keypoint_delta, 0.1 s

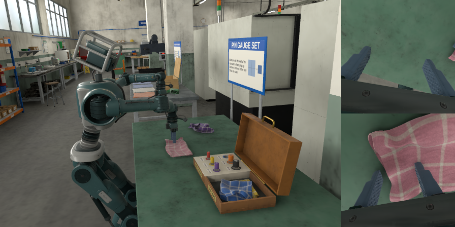R -9 616 1640, 1 100 -4, 15 -4 -99, 55. L -82 437 1868, 0 100 0, 31 0 -95, 88. Base. Camera 634, -1 26 97, 100 5 0

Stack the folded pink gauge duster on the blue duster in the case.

R500502500 L500500500
